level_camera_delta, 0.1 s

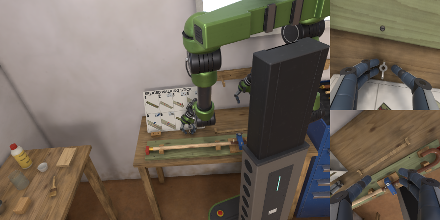R 364 934 1230, 0 100 0, 88 0 -47, 60, tips 0 -39 145, 12 38 147, -12 38 147. L -5 1154 1256, 0 100 1, -100 0 -4, 26, tips 0 22 145, 12 -21 146, -12 -21 147. Base. Camera 1171, -9 60 80, 99 15 0

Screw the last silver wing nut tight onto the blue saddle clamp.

R500500500500500500499i500500500 L500501500500500500491t500495500i500504500m500505500 B500500500
